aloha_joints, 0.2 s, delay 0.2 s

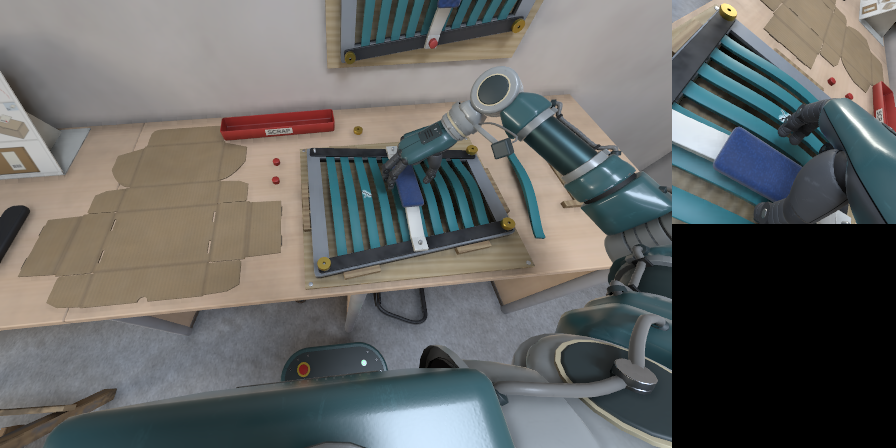R joints 51 62 -48 99 106 -80 -61, 476 -214 78, 0 1 -100, -1 100 1, 71, tips 15 4 125, 24 90 126, 6 90 125, -10 40 66, -21 39 60. Torso joints 600. Base. Head -6 60. Camera 119 -11 535, 49 -5 -87, -10 -100 0
[0.893, 1.075, -0.845, 1.728, 1.854, -1.396, -1.067, 0.74, 0.015, 0.004, 0.125, 0.024, 0.090, 0.126, 0.006, 0.090, 0.125, -0.010, 0.040, 0.066, -0.021, 0.039, 0.060, 0.600, 0.000, 0.000, 0.000, -0.100, 1.051]

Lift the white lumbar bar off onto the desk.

[0.878, 1.073, -0.848, 1.724, 1.847, -1.383, -1.079, 0.74, 0.015, 0.004, 0.125, 0.024, 0.090, 0.126, 0.006, 0.089, 0.125, -0.010, 0.040, 0.066, -0.021, 0.038, 0.059, 0.600, 0.000, 0.000, 0.000, -0.099, 1.051]
